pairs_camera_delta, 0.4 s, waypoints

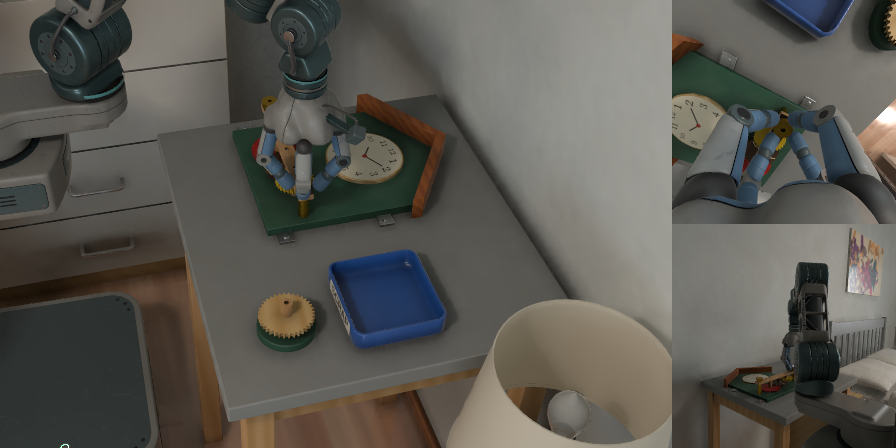R -47 -65 1356, -4 73 68, -100 -2 -3, 24, tips 0 -22 158, 21 0 158, 0 22 157, -23 0 158. Base. Camera 937, 4 -74 -67

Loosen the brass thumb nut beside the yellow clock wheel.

position x=+0 y=+0 z=+0 rotation rx=+0.1 ry=-8.8 rz=-8.4 grip=-18 thumb thumb_x=+0 thumb_y=+16 thumb_z=-8 index index_x=-22 index_y=+0 index_z=-11 middle middle_x=+0 middle_y=-20 middle_z=-10 ring ring_x=+22 ring_y=+0 ring_z=-11 | base forward=+0 left=+0 turn_left=+0.0
